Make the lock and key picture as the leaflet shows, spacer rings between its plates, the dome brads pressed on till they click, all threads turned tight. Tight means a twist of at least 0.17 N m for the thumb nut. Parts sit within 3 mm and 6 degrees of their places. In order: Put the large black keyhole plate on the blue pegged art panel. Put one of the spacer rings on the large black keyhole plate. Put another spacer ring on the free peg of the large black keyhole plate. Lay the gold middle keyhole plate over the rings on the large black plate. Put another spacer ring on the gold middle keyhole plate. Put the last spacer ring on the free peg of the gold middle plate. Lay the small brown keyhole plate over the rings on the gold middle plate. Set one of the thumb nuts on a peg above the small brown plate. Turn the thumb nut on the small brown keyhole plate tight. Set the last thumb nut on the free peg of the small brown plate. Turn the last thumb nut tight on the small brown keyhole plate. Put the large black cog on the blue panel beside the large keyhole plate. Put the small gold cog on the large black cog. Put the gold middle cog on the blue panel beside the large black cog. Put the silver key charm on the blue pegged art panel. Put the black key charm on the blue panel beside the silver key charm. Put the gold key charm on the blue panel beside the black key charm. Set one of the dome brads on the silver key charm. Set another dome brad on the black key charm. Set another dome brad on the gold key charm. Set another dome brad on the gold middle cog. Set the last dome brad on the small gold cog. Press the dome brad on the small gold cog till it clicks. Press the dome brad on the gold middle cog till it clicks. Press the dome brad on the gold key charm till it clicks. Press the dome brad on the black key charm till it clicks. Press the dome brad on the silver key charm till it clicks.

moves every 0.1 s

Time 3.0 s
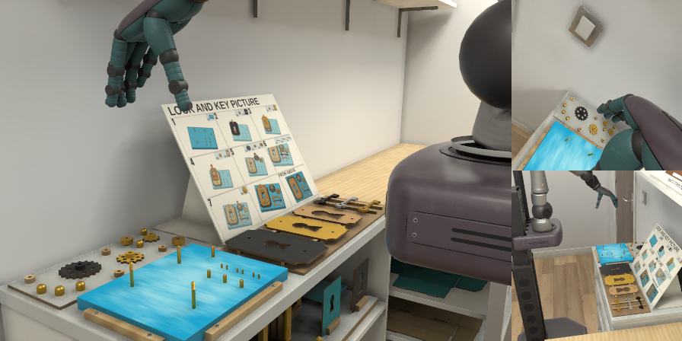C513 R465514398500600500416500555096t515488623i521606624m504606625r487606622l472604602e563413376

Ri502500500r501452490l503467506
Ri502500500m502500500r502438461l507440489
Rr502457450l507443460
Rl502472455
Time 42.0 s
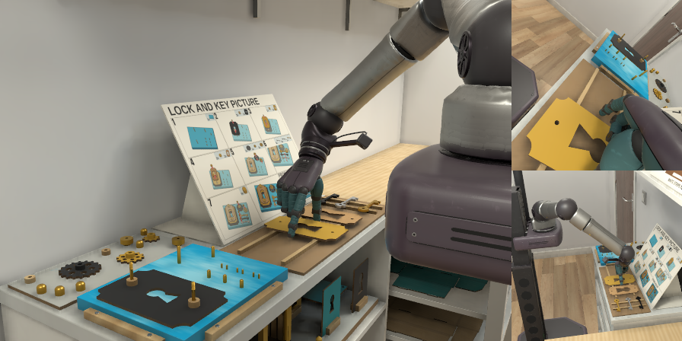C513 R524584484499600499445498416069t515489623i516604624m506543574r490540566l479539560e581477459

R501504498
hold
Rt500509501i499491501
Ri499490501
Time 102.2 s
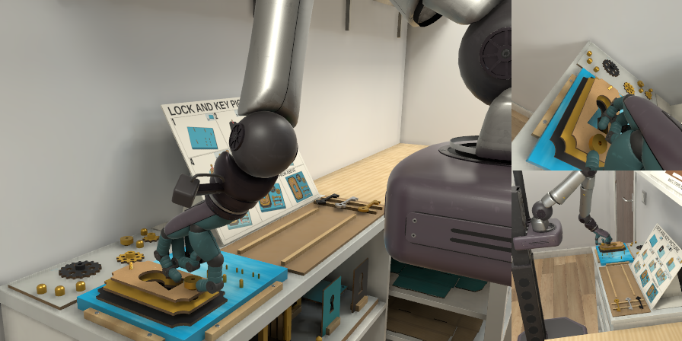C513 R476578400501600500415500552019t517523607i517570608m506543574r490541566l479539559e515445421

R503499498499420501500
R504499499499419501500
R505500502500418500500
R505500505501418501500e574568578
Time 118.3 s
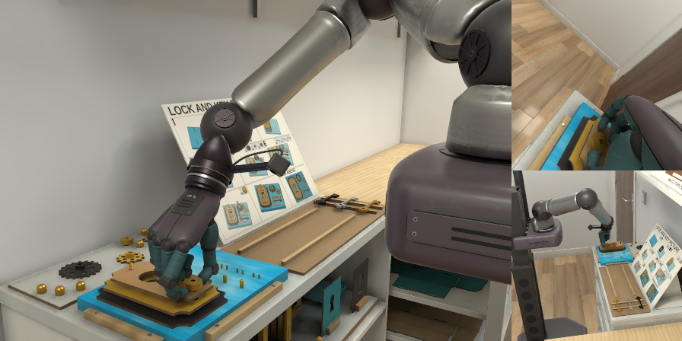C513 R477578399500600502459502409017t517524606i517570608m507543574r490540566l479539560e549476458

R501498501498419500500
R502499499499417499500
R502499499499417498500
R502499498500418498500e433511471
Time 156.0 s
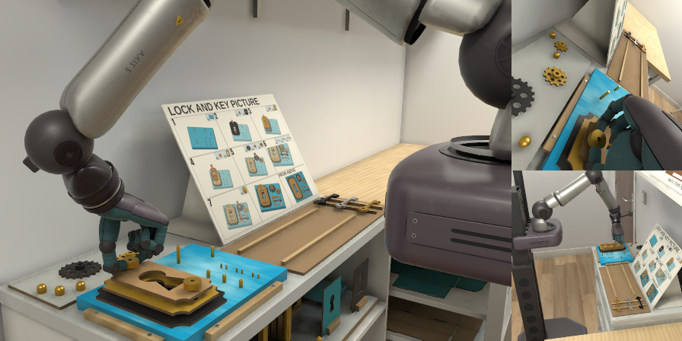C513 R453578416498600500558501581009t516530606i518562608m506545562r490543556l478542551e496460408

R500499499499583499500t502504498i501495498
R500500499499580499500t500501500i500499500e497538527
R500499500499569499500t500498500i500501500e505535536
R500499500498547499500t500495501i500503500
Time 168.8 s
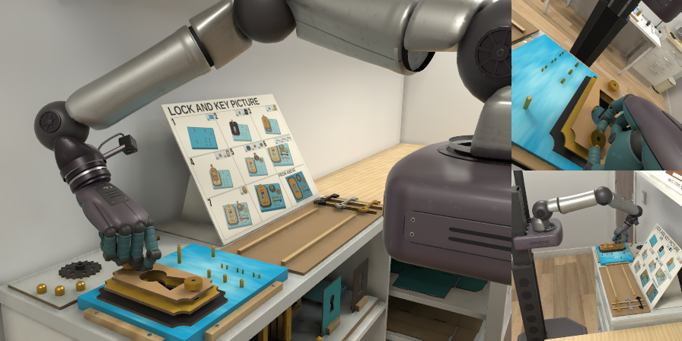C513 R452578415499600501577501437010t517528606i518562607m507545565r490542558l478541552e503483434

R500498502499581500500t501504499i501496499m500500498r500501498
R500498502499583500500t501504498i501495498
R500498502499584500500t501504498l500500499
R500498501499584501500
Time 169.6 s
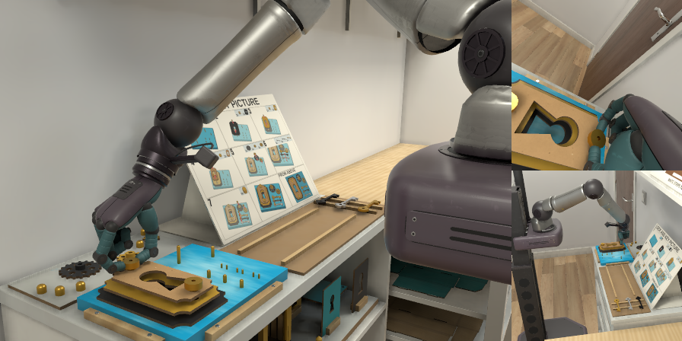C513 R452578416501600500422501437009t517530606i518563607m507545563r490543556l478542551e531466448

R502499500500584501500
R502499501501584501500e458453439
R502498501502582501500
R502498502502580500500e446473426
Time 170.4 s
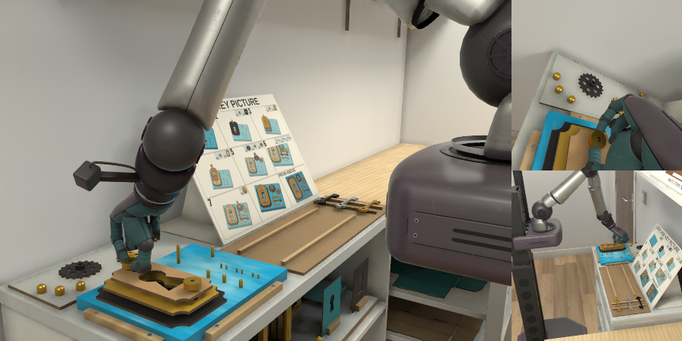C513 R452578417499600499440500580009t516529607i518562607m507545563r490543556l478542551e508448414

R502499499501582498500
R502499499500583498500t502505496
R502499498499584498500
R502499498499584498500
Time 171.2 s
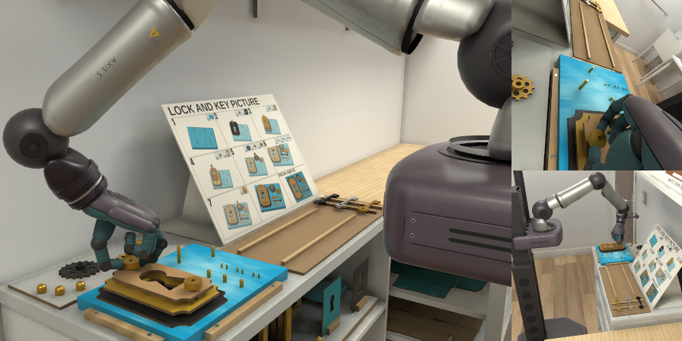C513 R453578416499600501591501542009t517530606i518563607m507545563r490543556l478542551e494468412

R501499499499563499500t499497501i500502500e507534536
R501499500499540499500t499495500i500504500
R501499500499520499500t500494501i499506500m500499503r500499502l500499502
Rt501494501m500499506r500499504l500499503
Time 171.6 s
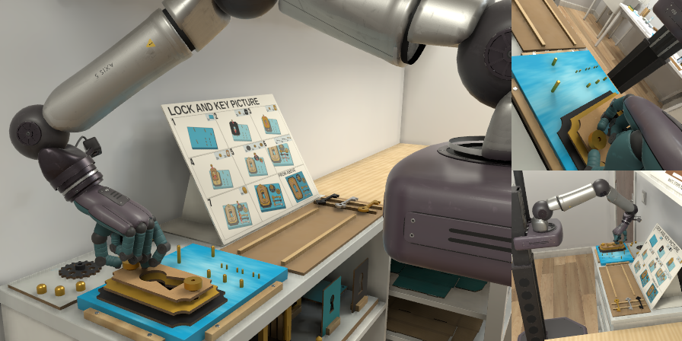C513 R452578415500600501599500489017t516524607i517568608m507544565r490542557l478541552e496476421

Rt501498499m500500506r500497505l501498506
Rt501501499m500500506r500499506l501499504
Rm500500505l500500503
R502499500500488501500m500500504r500501503l500500502
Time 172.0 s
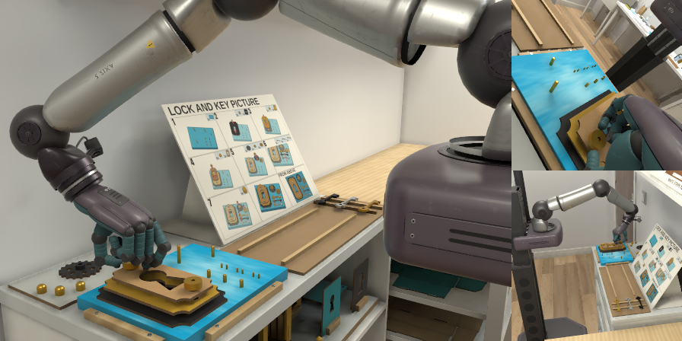C513 R452578415500600500599500487018t517523606i517570608m507543572r490540563l478540557e496476421

R502499500500470501500r500500502
R503498500500449501500r500500502
R503499501500433500500l501500501
R502498501500424500500r500500501
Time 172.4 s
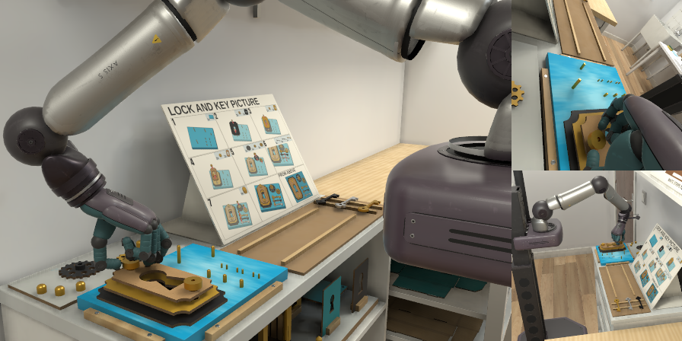C513 R453578416499600500592501539018t517524606i517570608m507544574r490541566l479540559e495472418

R501498502500419499500
R501498502501418500500l500499501
R501498502501417500500
R501499501501417500500
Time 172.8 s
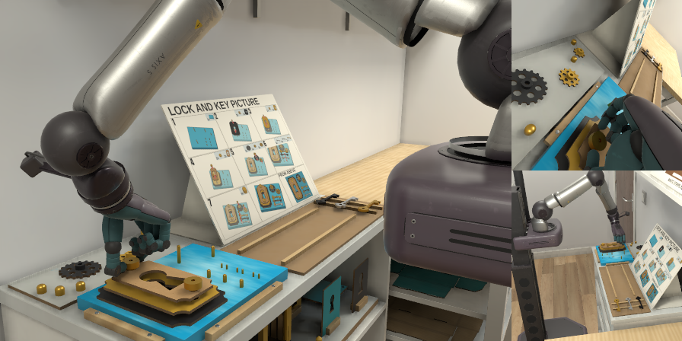C513 R453578417499600500529500596018t517524606i517570608m507544574r490540566l479539560e499461415

R501499501500416500500
R501499500500416500500
R502499499500417500500
R502499498500417500500e538482530
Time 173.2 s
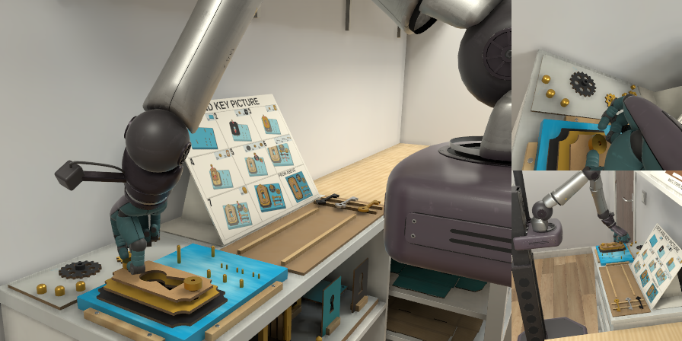C513 R451578417500600500443500582018t518523607i517570608m507544574r490540566l479539560e508451417

R503499498500417500500
R504500498500417500500
R504500499500417500500
R504500500500417500500
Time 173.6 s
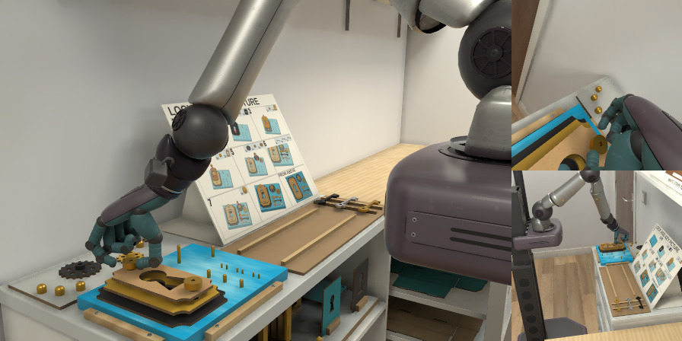C513 R451578415500600500400500507018t517524607i517570608m507544574r490540566l479539560e520450431

R504500502500417500500t499501500e544543560
R504499504500417501500e529550549
R503499504499417501500
R502499503499417501500
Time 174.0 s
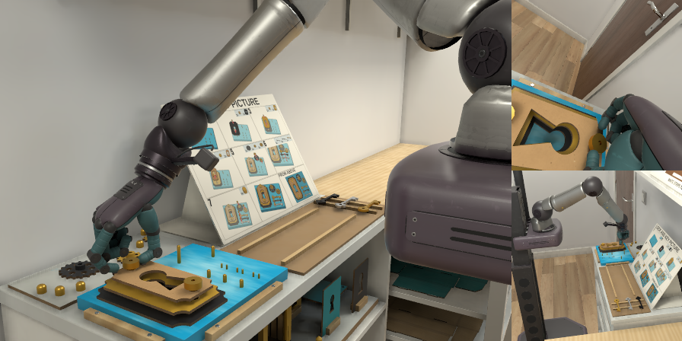C513 R451578415500600501433501426018t517524607i517570608m507544574r490540566l479539560e530463446

R502499502499417500500t499501499
R502500501499417500500
R503500500499417499500
R503500500500417499500
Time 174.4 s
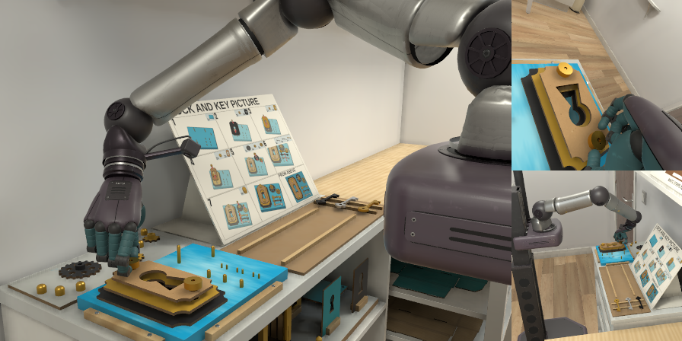C513 R452578416499600501516501401017t516525606i517570608m507544574r490540566l479539560e520477446

R503499499500417498500t501499500
R502499499500421498500
R502499500500427498500t501500501i500499500
R502499500500444498500t501504500i501495500
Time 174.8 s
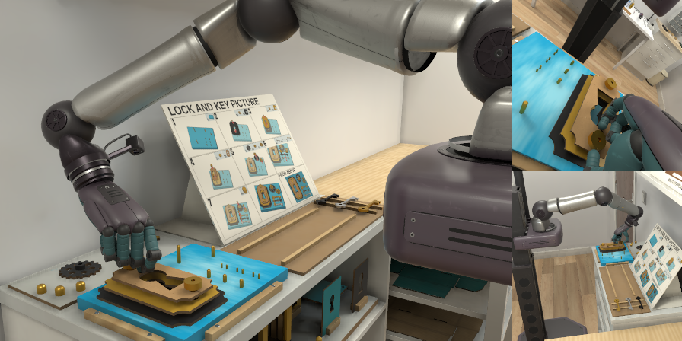C513 R452578415499600500584501446017t517524606i517569608m507544574r490540566l479539560e505483436

R502498500500465499500
Rt500504500i500495500
Rt499498500i500495500
R501499500i500495500
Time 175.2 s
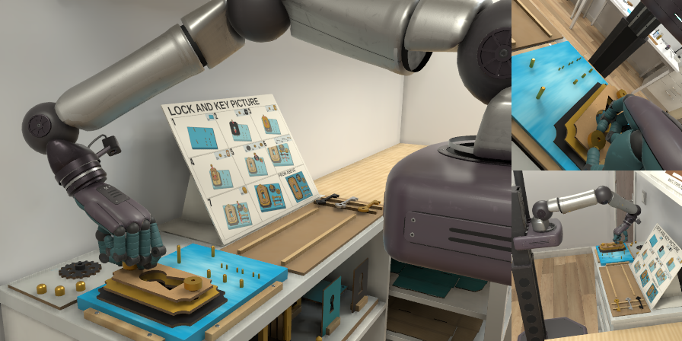C513 R452578415500600499594500465013t517526607i518563608m507544574r490540566l479539560e501483431

Rt499501499i500499499
R501500501501500500500t500505499i500497498m500500499r500500498l500501498
Ri501497498m500500497r500500497l501500497
Rt501502499i501497498l501501497
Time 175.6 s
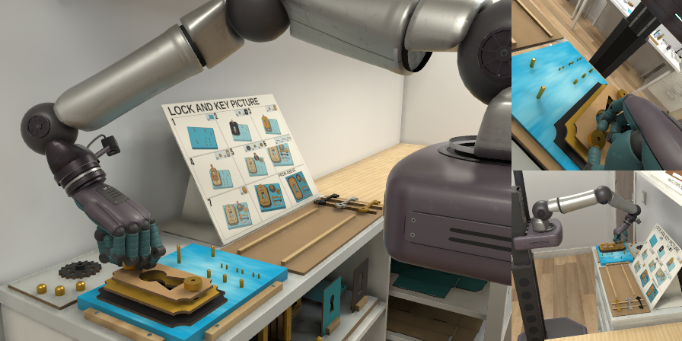C513 R452578415500600500594500465011t517528606i518563608m507544572r490540564l479539557e501483431

Rt501502499i501496498m500500497r500500497l501501498
Rm500500497r500500497l500500498
Ri500496499m500500497l500500498
Rt500502499m500500497r500500497l500500498
Rt500503499i501495498m500500497l500501498
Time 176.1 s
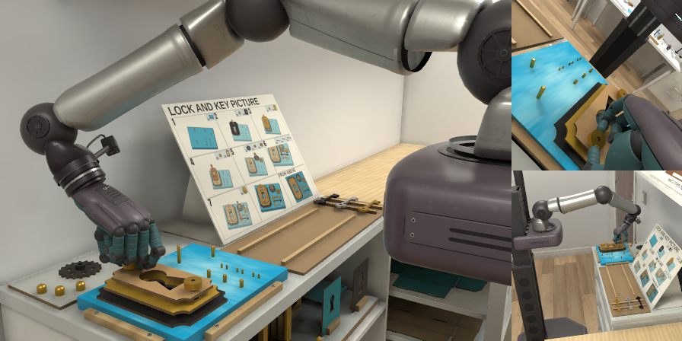C513 R452578415500600500594500465011t517528606i518563608m507544568r490540560l479540554e500483431

Rt500504498i501493497m500500497r500501497l500501498
R501499500500509500500t500505498m500500497l500501498
R501500500500522500500t500506498i501492497m500501498l500501498
R501500501500540500500t500506497m500501498r500501499
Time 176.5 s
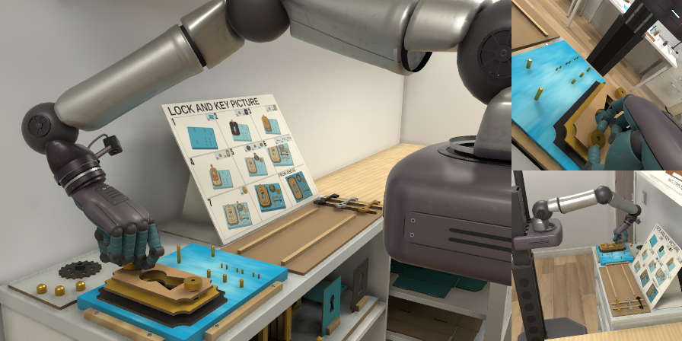C513 R452578415500600501591500458010t517529606i518563608m507544564r490541557l478541552e501483431

R501500501500558501500
R500500501499570501500r499501499
R500499501499578501500r499501499
R500499501499580500500e553481536
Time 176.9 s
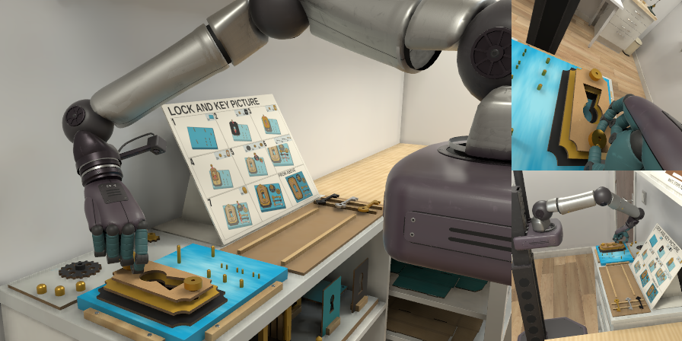C513 R452578416500600501555501416009t516529606i518563607m507545563r490542557l478542551e511481441

R500499501499582500500
R501499501499582500500
R501499501499582501500
R501499501499582501500
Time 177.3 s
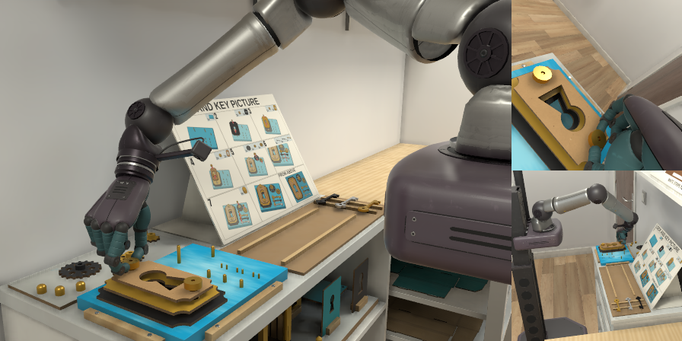C513 R451578416501600501462501408009t517530606i518563608m507545563r490543556l478542551e527471448

R502499501499582501500
R502499501500582501500
R502499501500582501500
R503499501501582501500e459457442
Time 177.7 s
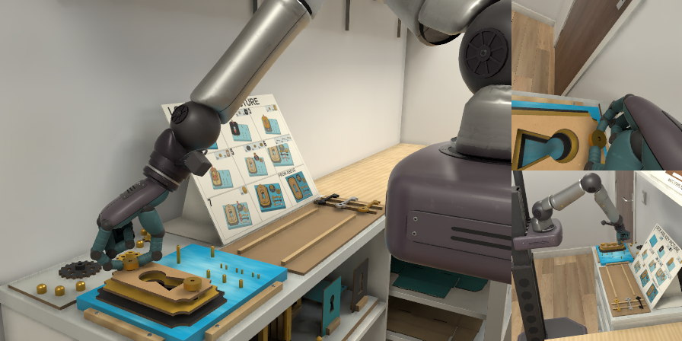C513 R452578416501600499408501460009t517530606i518563608m507545563r490543556l478542551e529457442

R503499501502582500500e449466433
R503499502502582500500
R503499502503582499500
R503499501503582499500e453500442
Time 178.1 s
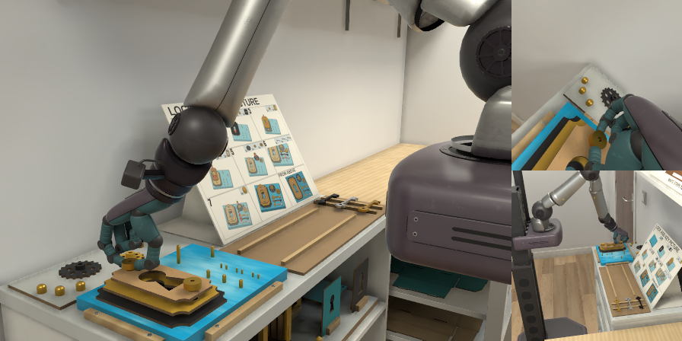C513 R452578416499600498416501554009t516529606i518562607m507545563r490543556l478542551e514449423

R503499501502582498500
R504499500501575498500
R504499499500564498500
R503499499500546498500
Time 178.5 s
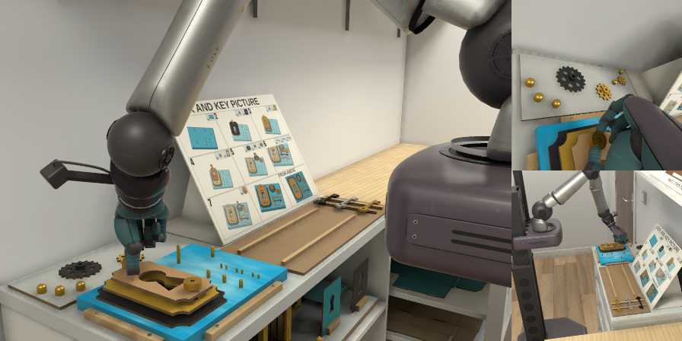C513 R452578416499600499474500597009t516529607i518562608m507545563r490543556l478542551e503452412

R503499499500528498500
hold
hold
hold
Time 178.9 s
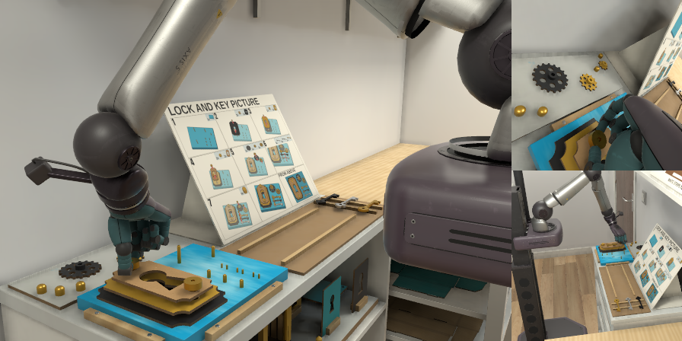C513 R453578416500600500505500600009t516530607i518562608m507545563r490543556l478542551e501455411

hold
R502499500500504500500
R502499500500521500500t502509495i502490495
R502499500500538500500t502510495i502489495
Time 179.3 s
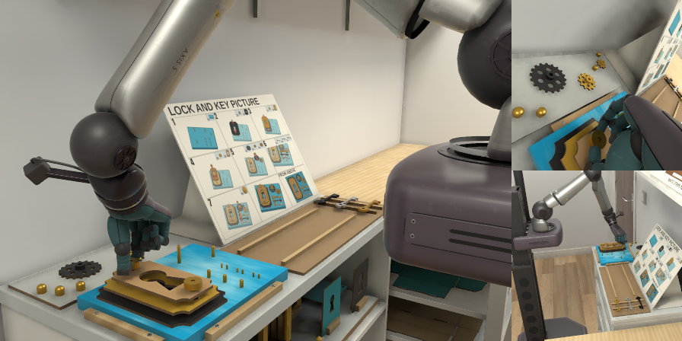C513 R453578416500600500508500600009t516530606i518562608m507545563r490543556l478542551e500456411

R502499500500537500500
R502499500500525500500
R502499500i502489495
hold
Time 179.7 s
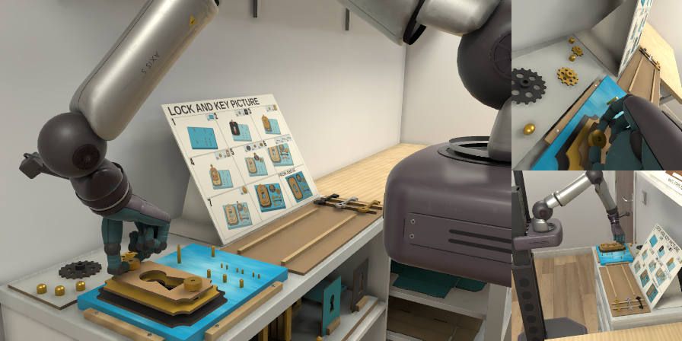C513 R453578416500600500542500591009t516530606i518562608m507545563r490543556l478542551e497460411

hold
hold
R502499500500521500500
R502499500500539500500
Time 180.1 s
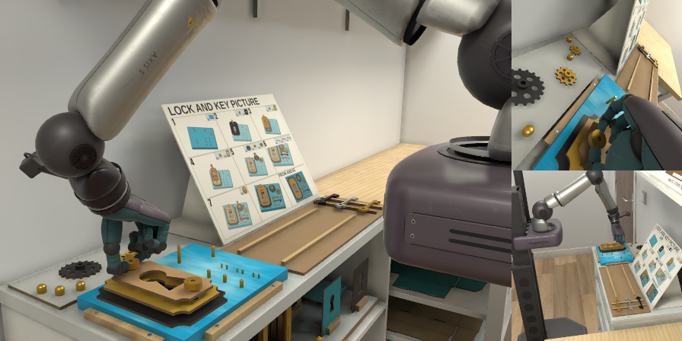C513 R453578416500600500546500589009t516530607i518562608m507545563r490543556l478542551e497460411

R502499499500539500500
R502499500500526500500
R502499500
hold
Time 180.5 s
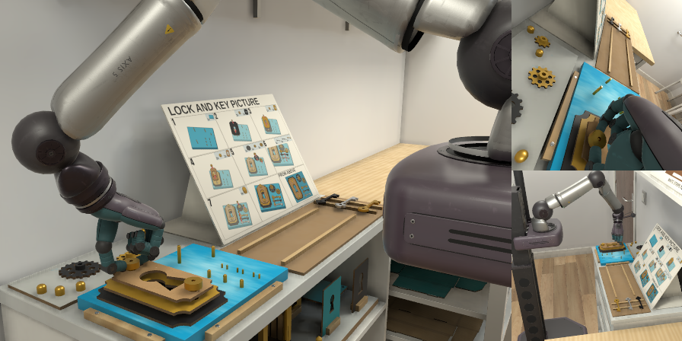C513 R453578416500600500573500569008t516530606i518562608m507545563r490543556l478542551e495465412

hold
Rt504510494
R502499501500504500500
R502499500500521500500
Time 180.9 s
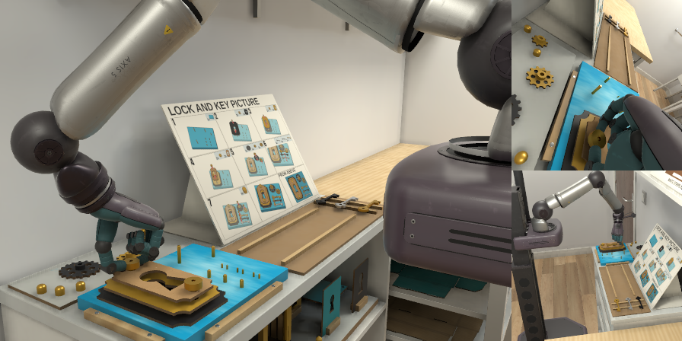C513 R453578416500600500574500568008t516530606i518562608m507545563r490543556l478542551e495465412

R501499500500538501500
R501499500500537501500
R501499501500525500500
hold
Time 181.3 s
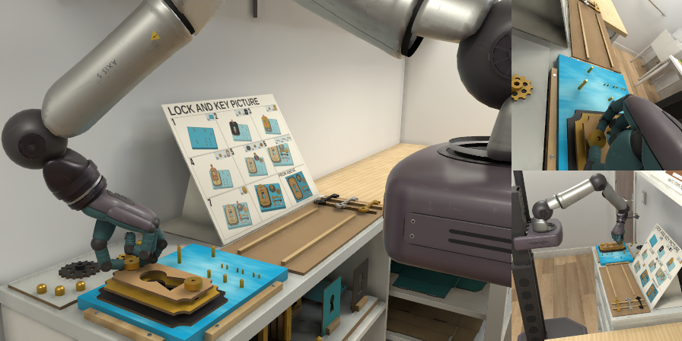C513 R453578415500600500591500541008t517530606i518562608m507545563r490543556l478542551e494469414

hold
hold
hold
R502499500500522501500
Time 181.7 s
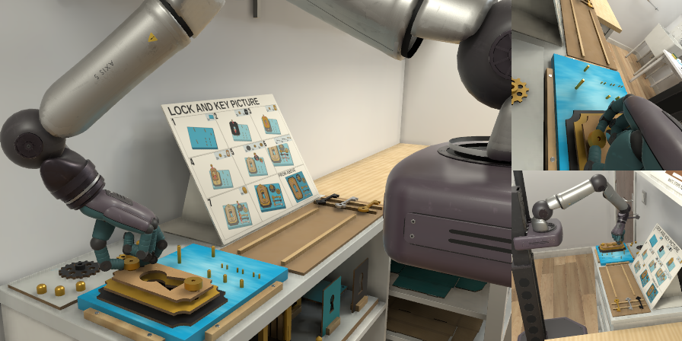C513 R453578415501600500593499536008t517530606i518562608m507545563r490543556l478542551e494470414

R501499500500540501500
R501499500500540501500
hold
R501499500499512500500
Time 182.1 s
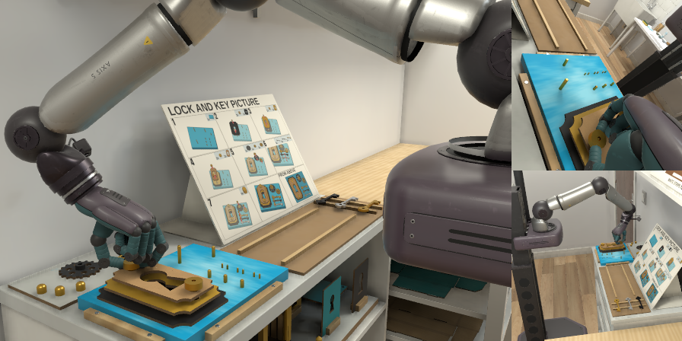C513 R453578415500600501600500502008t516530606i518562608m507545563r490543556l478542551e494474418

hold
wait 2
Rt503508497i501492497
Rt501503499i500497499
R502499501t500499500i500501500
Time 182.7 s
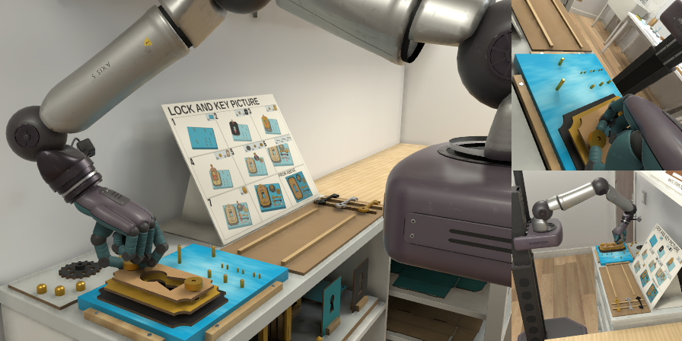C513 R453578415500600500600500498008t516530606i518563608m507545563r490543556l478542551e495474418

Rt500496501i500503500
Rt500494500i499504499
Rt501493499i499507499m500499505r500499502l501498502
Rt501496499i499505500m500499506r500498506l501497503
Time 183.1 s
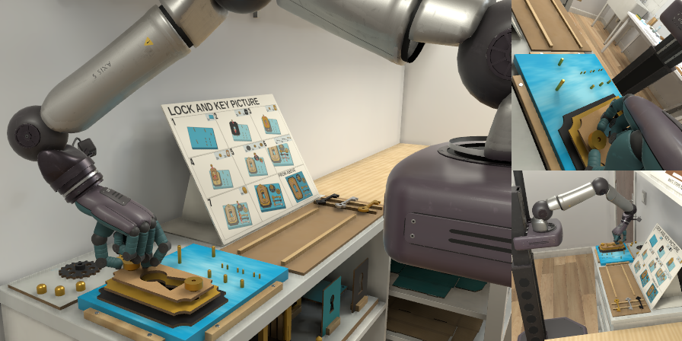C513 R453578415500600500600500498017t515524607i517568607m507544564r490542557l478541551e495474418

Rt501499499m500500506r500500505l500498505
R501499500500498500500t501501500m499500506r500500503
R501499500500486501500m499500505r500500502l500500502
R502499500500470501500i500499500r500500502l501500502
